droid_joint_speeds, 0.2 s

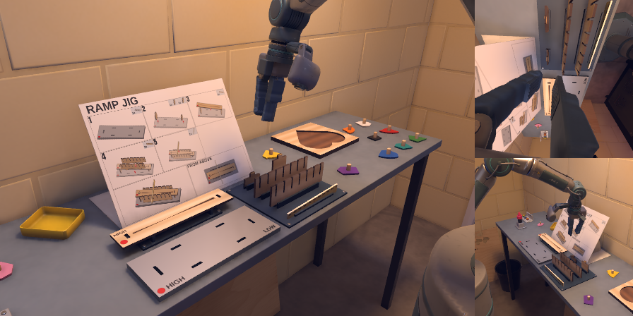R joints 20 35 85 14 61 -94, 619 -161 209, 5 21 -98, -92 39 3, 22. Torso joints 243. Camera 116 582 505, 57 -71 -42, -78 -63 1

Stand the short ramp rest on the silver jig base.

[0.00, 0.30, -0.25, 0.24, 0.11, -0.86, 0.75, 0.000]
